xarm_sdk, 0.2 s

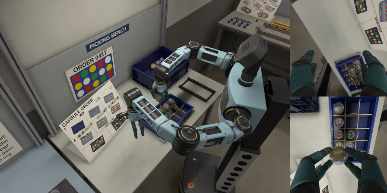R 485 -27 202, 2 -5 -100, -90 43 -4, 29, tips 19 -23 130, 19 22 130, -19 22 130, -19 -23 130. L 550 255 249, 0 0 -100, 64 -77 0, 112, tips 18 66 131, 19 -66 131, -19 -66 131, -19 66 131. Base. Camera 311 874 1160, 19 -66 -72, -96 -28 0
right.set_servo_cartesian([485.0, -26.6, 201.7, -177.5, -2.0, -115.6])
right.set_gripper_position(222)
right.move_thumb(18.6, -23.3, 130.2)
right.move_index(18.6, 22.1, 130.3)
right.move_middle(-18.6, 21.7, 130.4)
right.move_ring(-18.6, -22.8, 130.4)
left.set_servo_cartesian([550.4, 255.2, 249.5, -179.9, 0.0, 39.6])
left.set_gripper_position(850)
left.move_thumb(18.5, 65.8, 130.9)
left.move_index(18.6, -66.0, 131.0)
left.move_middle(-18.6, -65.7, 130.9)
left.move_ring(-18.6, 66.2, 131.0)
base.move(0.0, 0.0, 0.0)

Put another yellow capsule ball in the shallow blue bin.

right.set_servo_cartesian([475.3, 33.2, 168.1, -178.7, -1.1, -115.5])
right.set_gripper_position(112)
right.move_thumb(18.4, -16.8, 128.2)
right.move_index(18.6, 11.5, 126.9)
right.move_middle(-18.6, 11.1, 126.9)
right.move_ring(-18.6, -11.2, 126.7)
left.set_servo_cartesian([550.4, 255.6, 249.4, -180.0, 0.0, 39.6])
left.move_index(18.6, -66.3, 130.8)
left.move_middle(-18.6, -65.5, 131.2)
left.move_ring(-18.6, 66.4, 131.0)
base.move(0.0, -0.1, 0.0)
